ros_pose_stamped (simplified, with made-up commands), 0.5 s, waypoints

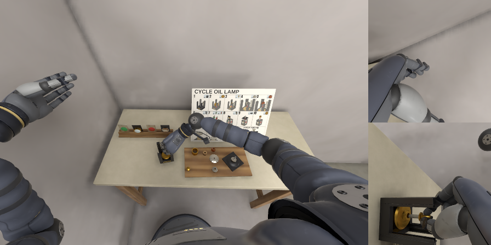R 473 -5 79, 34 48 -81, -75 65 6, 0, tips 15 39 124, 16 56 125, 7 45 63, -10 43 56, -22 41 51. L 509 209 496, 62 -79 2, -74 -57 37, 96, tips 15 12 123, 21 -106 124, 4 -106 125, -13 -107 122, -28 -104 102. Camera 124 -17 709, 61 -14 -78, -22 -97 0
right_pose: {position: {x: 0.4725, y: -0.0050, z: 0.0788}, orientation: {x: -0.386, y: 0.870, z: 0.155, w: 0.266}}
right_gripper: {position: 0.0000}
right_thumb: {thumb_x: 0.0149, thumb_y: 0.0386, thumb_z: 0.1242}
right_index: {index_x: 0.0161, index_y: 0.0557, index_z: 0.1254}
right_middle: {middle_x: 0.0068, middle_y: 0.0452, middle_z: 0.0628}
right_ring: {ring_x: -0.0101, ring_y: 0.0433, ring_z: 0.0558}
right_little: {little_x: -0.0218, little_y: 0.0413, little_z: 0.0511}
left_pose: {position: {x: 0.5088, y: 0.2087, z: 0.4962}, orientation: {x: 0.675, y: -0.184, z: 0.572, w: 0.427}}
left_gripper: {position: 0.0960}
left_thumb: {thumb_x: 0.0150, thumb_y: 0.0120, thumb_z: 0.1231}
left_index: {index_x: 0.0211, index_y: -0.1056, index_z: 0.1242}
left_middle: {middle_x: 0.0040, middle_y: -0.1062, middle_z: 0.1253}
left_ring: {ring_x: -0.0126, ring_y: -0.1069, ring_z: 0.1215}
left_little: {little_x: -0.0282, little_y: -0.1044, little_z: 0.1022}

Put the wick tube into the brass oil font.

right_pose: {position: {x: 0.4722, y: -0.0048, z: 0.0738}, orientation: {x: -0.386, y: 0.870, z: 0.155, w: 0.266}}
right_gripper: {position: 0.0005}
right_thumb: {thumb_x: 0.0166, thumb_y: 0.0469, thumb_z: 0.1211}
right_index: {index_x: 0.0170, index_y: 0.0470, index_z: 0.1225}
right_middle: {middle_x: 0.0067, middle_y: 0.0452, middle_z: 0.0627}
right_ring: {ring_x: -0.0103, ring_y: 0.0436, ring_z: 0.0555}
right_little: {little_x: -0.0211, little_y: 0.0404, little_z: 0.0519}
left_pose: {position: {x: 0.5086, y: 0.2089, z: 0.4960}, orientation: {x: 0.675, y: -0.184, z: 0.572, w: 0.428}}
